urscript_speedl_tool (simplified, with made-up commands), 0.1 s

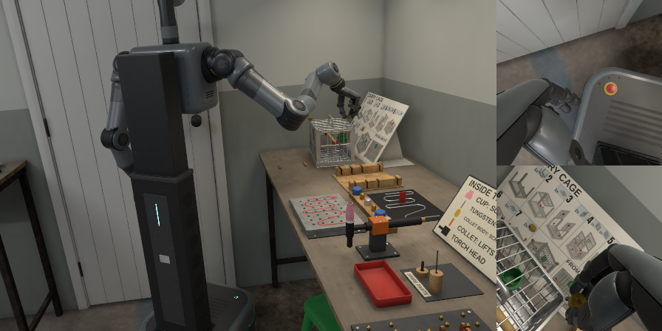R 404 384 1716, 0 100 1, 95 0 32, 16, tips 16 29 123, 25 61 125, 6 63 124, -14 43 57. L -461 900 1652, 42 65 -63, 23 -75 -62, 96, tips 17 13 122, 29 -106 123, 6 -107 125, -18 -107 121. Base. Camera 1440, -2 32 95, 100 7 0

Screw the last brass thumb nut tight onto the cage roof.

right: speedl(in_tool([0.001, 0.081, 0.020, 0.03, 0.02, 0.60]), a=5)
right: rq_move(250)
right: set_thumb([0.000, 0.000, 0.000])
right: set_index([0.000, 0.000, 0.000])
right: set_middle([0.000, 0.000, 0.000])
right: set_ring([0.000, 0.000, 0.000])
left: speedl(in_tool([0.000, 0.000, 0.000, 0.00, 0.00, 0.00]), a=5)
left: rq_move(0)
left: set_thumb([0.000, 0.000, 0.000])
left: set_index([0.000, 0.000, 0.000])
left: set_middle([0.000, 0.000, 0.000])
left: set_ring([0.000, 0.000, 0.000])
set_base([0.000, 0.000, 0.00])
